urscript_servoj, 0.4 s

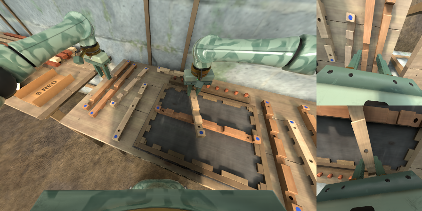R joints 109 34 -104 97 122 -98 94, 533 -169 74, 2 -6 -100, 3 100 -6, 27. L joints 98 35 -80 67 123 -116 43, 629 276 103, 0 0 -100, 45 89 0, 44. Torso joints 241. Base. Head 0 54. Camera 182 0 453, 59 0 -81, 0 -100 0
servoj([1.9092, 0.5894, -1.8235, 1.6885, 2.1320, -1.7093, 1.6363]) # right
rq_move(191) # right
servoj([1.7022, 0.6183, -1.4031, 1.1678, 2.1393, -2.0250, 0.7474]) # left
rq_move(153) # left
set_torso([0.241])
set_base([0.000, 0.000, 0.0000])
set_head([-0.0004, 0.9431])

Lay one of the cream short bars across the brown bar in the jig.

servoj([1.9182, 0.3640, -1.8635, 1.6803, 2.1191, -1.5698, 2.0884]) # right
rq_move(255) # right
set_base([0.000, 0.000, 0.0005])
set_head([-0.0030, 0.9451])
